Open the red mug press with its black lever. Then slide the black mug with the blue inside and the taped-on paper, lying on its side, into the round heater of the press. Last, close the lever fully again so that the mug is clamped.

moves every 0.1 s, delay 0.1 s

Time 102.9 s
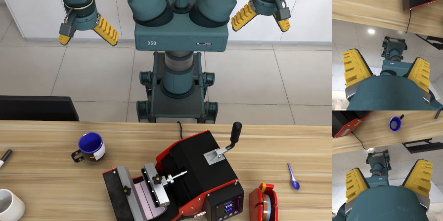C554 R453627397500600500400500502087e447566480 L563625409500600500400500502087e589563489

hold
R498505498500501500500 L498503496499499500500
R495512496501504499495 L496507491497498499494
R490524491503508499500 L492514482494495497500
R486536487503511498494 L489520473491493496494
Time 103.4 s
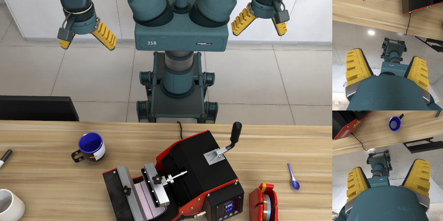C554 R451630396501600501400501506083e446567479 L562627406501600497400501500082e588563487

R483544484504513498500 L486525466488491496500
R481547483504514498495 L484527463487490496494
R481548483504515497500 L483528462486490495500
R479549483504515497495 L483529460485489495493
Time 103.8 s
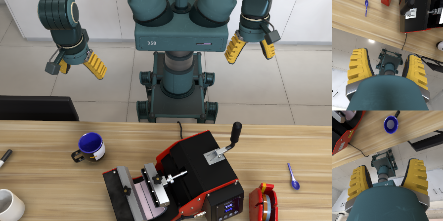C554 R444649389505600507403503525074e446573468 L556638392509598481401506485071e584565478

R480549483504515498500 L483529461486489495500
R481549482504515498495 L484529462486490495493
R481548483504515498500 L487528465487492496500
R480549483504515498494 L491530467489493497494
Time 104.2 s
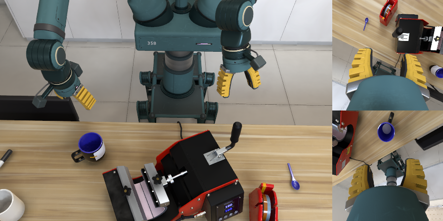C554 R436670381511599512412504547066e443585453 L549651375520591464405509469060e574570464

R481548483504515497500 L496529472492494497500
R482548483504515497495 L501529477495496498494
R481549483504515498500 L504528481497498499500
R480549483504515498494 L507527484498499500496
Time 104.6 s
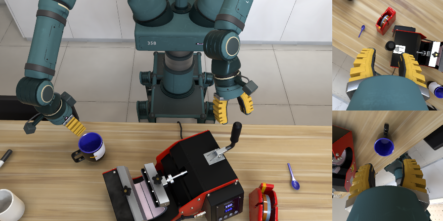C554 R427691374518597516425503566057e439603440 L548663364526587458408509461050e565577453

R481547483503515498500 L507524488499500500500
R482546484503514498497 L507520490500500500460
R485537487503511498500 L505513494500500500460
R490527490502508499500 L502505498500500500466
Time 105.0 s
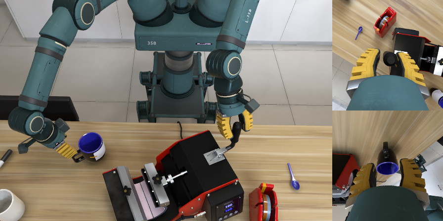C554 R419711367524595517440501580051e436628432 L551673359527586457409509460023e562584446

R494514494501505500500
R498506497500502500500 L501502499
hold
hold
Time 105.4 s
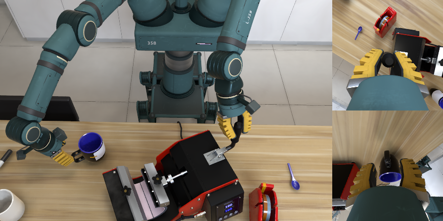C554 R417717365526595517445500584051e435642430 L551673359526586457409508460018e563584446

hold
hold
L503503499499501502500
L505505501498501505500
L509508502496500509500
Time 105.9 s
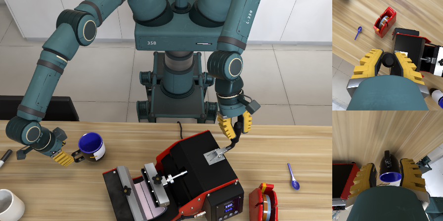C554 R417717365526595517445500584051e435642430 L551673359525587457408507461018e563584446

L512510503494500513500
L513512504493500515500
L513513504493500516500
L512514504493500517500
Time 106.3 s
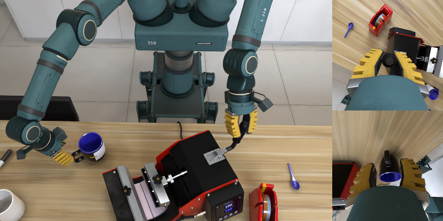C554 R417716365526595517445500584051e435642430 L556676361509586449409487461018e570582449

L511514503493500517500
R500501499 L510516503493500517500
L509516502493500517500
L507516502493500516500e503508492
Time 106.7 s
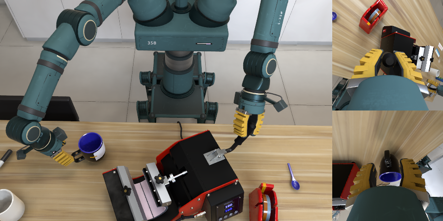C554 R417716365526595517445500584051e435642430 L560680363490580441415463463018e576582450

L506514501494500514500e503509491
L504511500495500510500
L502507499496500507500
L500504499
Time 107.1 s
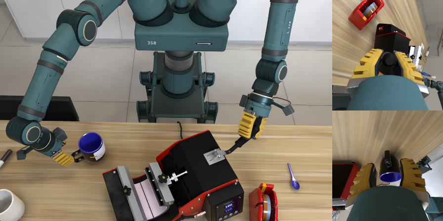C554 R417717365526595517445500584051e435642430 L564687364472569434427440468018e579585447

hold
hold
R502506501500500500496
R503512502
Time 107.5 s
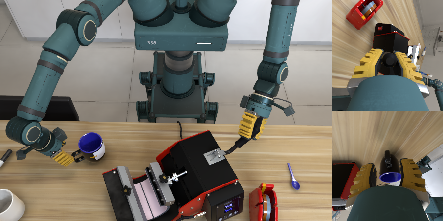C554 R417717365526595517445500584051e435642430 L564687364470567432428437469018e579586446

R505518502
R506522503
R506523503500500500490
R506521503500500500487
